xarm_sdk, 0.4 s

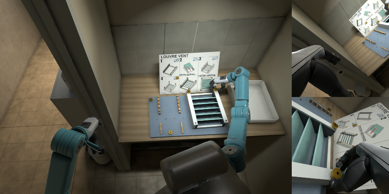R 507 -631 94, 0 0 -100, 85 52 0, 32, tips 15 23 125, 21 70 125, 4 70 125. L 434 217 509, 0 0 -100, -82 57 0, 96, tips 15 12 123, 21 -106 124, 4 -106 125. Base. Camera 54 206 1216, 50 -29 -82, -55 -84 -4
right.set_servo_cartesian([507.3, -631.2, 94.5, 180.0, 0.2, 121.3])
right.set_gripper_position(281)
right.move_thumb(15.1, 23.2, 124.6)
right.move_index(21.0, 70.0, 125.3)
right.move_middle(4.4, 69.9, 125.3)
left.set_servo_cartesian([434.3, 217.2, 508.6, 180.0, -0.2, -125.0])
left.set_gripper_position(850)
left.move_thumb(15.2, 12.0, 123.1)
left.move_index(21.2, -105.7, 124.2)
left.move_middle(4.1, -106.2, 125.3)
base.move(0.0, 0.0, 0.0)

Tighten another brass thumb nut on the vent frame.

right.set_servo_cartesian([507.4, -631.4, 94.5, 180.0, 0.2, 121.2])
right.set_gripper_position(162)
right.move_thumb(15.2, 31.1, 124.7)
right.move_index(21.0, 62.6, 125.3)
right.move_middle(4.4, 62.6, 125.4)
left.set_servo_cartesian([434.2, 217.2, 508.7, 180.0, -0.2, -125.0])
base.move(0.1, 0.1, 0.0)
